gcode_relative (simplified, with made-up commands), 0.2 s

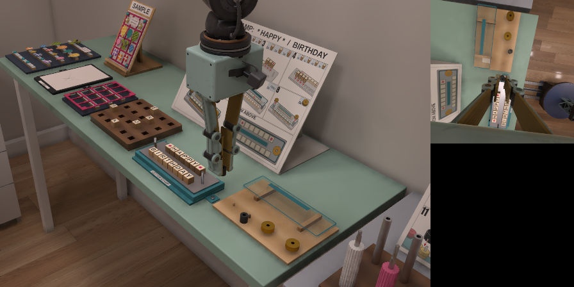R 809 -362 97, 1 0 -100, -100 0 -1, 15. Camera 269 -940 615, 57 64 -52, 76 -65 4

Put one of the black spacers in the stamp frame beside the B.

G91 G1 X-2.2 Y51.8 Z3.3 A0.0 B0.0 C0.0 S10.5
